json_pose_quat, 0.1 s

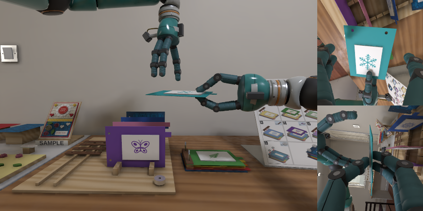R 581 202 214, -22 98 0, 15 4 -99, 0, tips 0 -8 145, 12 9 146, -12 8 147. L 564 294 269, 0 -1 -100, 99 15 0, 126, tips 0 73 145, 12 -71 147, -12 -72 147. Base. Head 36 4. Camera 173 53 213, 81 58 -8, 58 -81 0
{"right": {"position": [0.581, 0.202, 0.214], "rotation": [0.708, -0.693, -0.132, 0.020], "gripper": 0.000, "thumb": [0.000, -0.008, 0.145], "index": [0.012, 0.009, 0.146], "middle": [-0.012, 0.008, 0.147]}, "left": {"position": [0.564, 0.294, 0.269], "rotation": [0.005, 0.653, 0.757, -0.005], "gripper": 0.126, "thumb": [0.000, 0.073, 0.145], "index": [0.012, -0.071, 0.147], "middle": [-0.012, -0.072, 0.147]}, "base": [0.000, 0.000, 0.000], "head": [0.620, 0.077]}

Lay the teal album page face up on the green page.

{"right": {"position": [0.581, 0.202, 0.215], "rotation": [0.703, -0.703, -0.080, 0.073], "thumb": [0.000, 0.005, 0.139], "index": [0.012, 0.000, 0.143], "middle": [-0.012, -0.003, 0.142]}, "left": {"position": [0.563, 0.294, 0.254], "thumb": [0.000, 0.073, 0.146], "index": [0.012, -0.072, 0.147], "middle": [-0.012, -0.071, 0.147]}}
